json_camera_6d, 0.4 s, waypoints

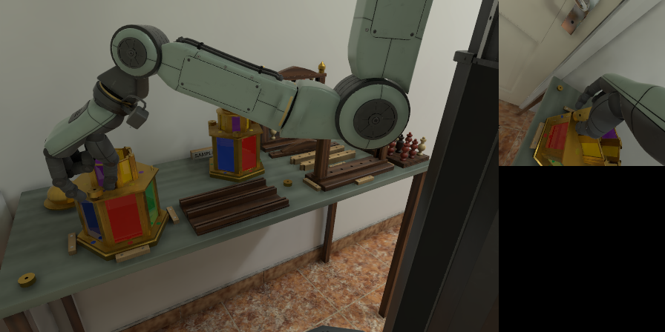R -281 38 543, -4 79 61, -97 10 -20, 12, tips 10 33 149, 31 76 150, 8 52 81, -13 50 72. Base. Camera 423, -1 -90 -43
{"arm": {"position": [-0.281, 0.038, 0.543], "rotation": [0.223, 0.598, -0.770, -0.974, 0.104, -0.202], "gripper": 0.012, "thumb": [0.010, 0.033, 0.149], "index": [0.031, 0.076, 0.150], "middle": [0.008, 0.052, 0.081], "ring": [-0.013, 0.050, 0.072]}, "base": [0.000, 0.000, 0.000]}

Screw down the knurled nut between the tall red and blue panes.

{"arm": {"position": [-0.281, 0.039, 0.543], "rotation": [0.224, 0.598, -0.770, -0.974, 0.104, -0.202], "gripper": 0.000, "thumb": [0.009, 0.049, 0.148], "index": [0.032, 0.060, 0.148], "middle": [0.008, 0.052, 0.084], "ring": [-0.013, 0.050, 0.074]}, "base": [0.000, 0.000, 0.000]}
